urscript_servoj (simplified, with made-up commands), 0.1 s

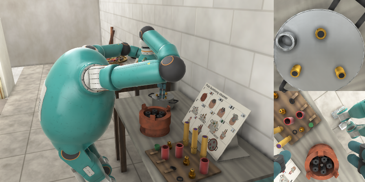R joints 104 76 -44 137 123 -103 -57, 285 -184 383, 0 -1 -100, -85 52 -1, 90, tips 0 -54 146, 12 53 147, -12 53 147. L joints 91 59 -86 71 -85 71 93, 584 303 103, 0 1 -100, 47 88 1, 126, tips 0 97 130, 12 -96 132, -12 -96 132. Torso joints 443. Base. Camera -86 -1190 769, 28 89 -37, 95 -30 -2
right: servoj([1.8148, 1.3232, -0.7649, 2.3954, 2.1541, -1.8031, -0.9876])
right: rq_move(73)
right: set_thumb([0.000, -0.054, 0.146])
right: set_index([0.012, 0.053, 0.147])
right: set_middle([-0.012, 0.053, 0.147])
left: servoj([1.5921, 1.0307, -1.5070, 1.2357, -1.4872, 1.2461, 1.6224])
left: rq_move(0)
left: set_thumb([0.000, 0.097, 0.130])
left: set_index([0.012, -0.096, 0.132])
left: set_middle([-0.012, -0.096, 0.132])
set_torso([0.443])
set_base([0.000, 0.000, 0.0000])

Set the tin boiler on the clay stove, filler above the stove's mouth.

right: rq_move(72)
right: set_thumb([0.000, -0.055, 0.146])
right: set_middle([-0.012, 0.053, 0.146])
left: servoj([1.5575, 1.0027, -1.5122, 1.2042, -1.5020, 1.2097, 1.6139])
left: set_thumb([0.000, 0.098, 0.130])
left: set_index([0.012, -0.097, 0.131])
left: set_middle([-0.012, -0.097, 0.131])
set_base([0.000, 0.000, -0.0001])
